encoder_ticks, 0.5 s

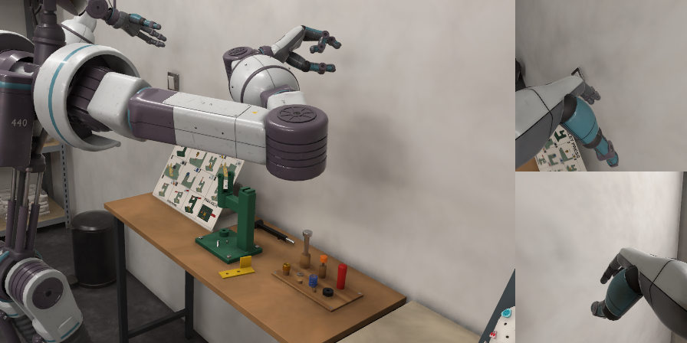R joints 63 86 -41 142 -10 -88 46, 557 -500 670, 53 -81 -23, 58 15 80, 29, tips 21 24 153, 22 92 154, 9 54 93. L joints 60 43 -3 106 61 -85 103, 756 336 645, 48 -84 -27, -71 -55 44, 119, tips 21 14 152, 30 -130 154, 6 -130 154. Torso joints 549. Base. Camera -735 -1159 837, 78 53 -33, 57 -82 5
2770,3030,1582,3663,1932,1042,2574,29,21,24,153,22,92,154,9,54,93,2736,2537,2013,3258,2738,1080,3224,119,21,14,152,30,-130,154,6,-130,154,549,0,0,2048

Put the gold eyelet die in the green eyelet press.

2845,3115,1349,3648,1826,1223,2655,29,22,23,153,22,92,154,9,54,92,2736,2536,2013,3257,2738,1080,3224,119,21,13,152,30,-130,154,6,-130,154,549,0,0,2048
